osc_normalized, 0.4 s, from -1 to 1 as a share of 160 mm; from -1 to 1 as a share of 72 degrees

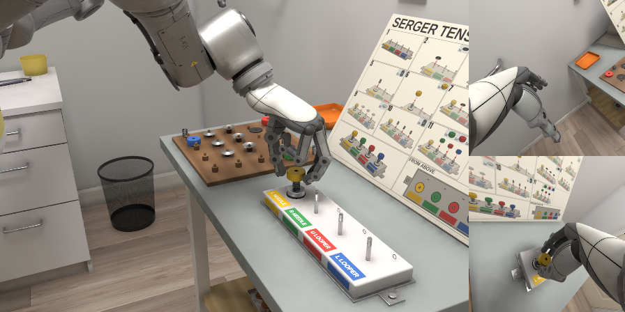R 624 -262 888, -1 0 -100, 75 -66 0, 32, tips 15 26 134, 27 74 136, 6 74 135, -11 45 62. L 583 339 1087, 0 0 -100, -100 0 0, 104, tips 9 10 133, 25 -112 135, 6 -113 135, -11 -113 131. Base. Camera 381 -900 1222, 20 89 -41, 97 -24 -4

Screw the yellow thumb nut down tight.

[-0.003, -0.002, -0.007, 0.000, 0.000, 0.653, 0.40, 0.004, 0.007, 0.001, -0.006, -0.002, 0.000, 0.000, 0.000, 0.000, 0.000, -0.004, 0.035, 0.000, -0.006, 0.002, 0.000, 0.000, 0.000, -1.00, 0.000, 0.000, 0.000, 0.000, 0.000, 0.000, 0.000, 0.000, 0.000, 0.000, 0.000, 0.000, 0.000, 0.000, 0.000]
